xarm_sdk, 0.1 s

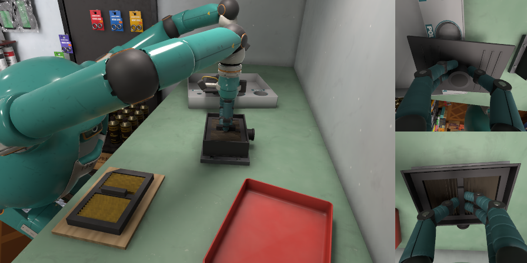R 557 23 68, 0 1 -100, -8 100 1, 6, tips 0 -11 145, 12 12 146, -12 12 146. L 527 310 119, 1 0 -100, 9 -100 0, 23, tips 0 20 145, 12 -14 145, -12 -26 147. Base. Camera 587 -649 402, -14 87 -47, 99 17 1
right.set_servo_cartesian([557.5, 23.3, 67.9, 179.7, 0.0, -175.4])
right.set_gripper_position(40)
right.move_thumb(0.0, -11.1, 145.0)
right.move_index(11.5, 12.0, 146.4)
right.move_middle(-11.5, 12.0, 146.5)
left.set_servo_cartesian([526.9, 310.2, 119.3, 179.8, -0.3, 5.1])
left.set_gripper_position(153)
left.move_thumb(0.0, 20.0, 144.6)
left.move_index(11.5, -13.7, 145.2)
left.move_middle(-11.5, -25.9, 146.8)
base.move(0.0, 0.0, 0.0)

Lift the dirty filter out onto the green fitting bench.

right.set_servo_cartesian([553.8, 22.0, 100.2, 179.6, 0.1, -175.4])
right.set_gripper_position(0)
right.move_thumb(0.0, 11.4, 132.3)
right.move_index(11.5, -7.0, 137.7)
right.move_middle(-11.5, -6.9, 137.7)
left.set_servo_cartesian([526.5, 310.2, 120.0, 179.8, -0.3, 5.1])
left.set_gripper_position(52)
left.move_thumb(0.0, 6.0, 139.7)
left.move_index(11.5, -14.1, 144.9)
left.move_middle(-11.5, -0.9, 136.8)
base.move(-0.1, 0.0, 0.0)
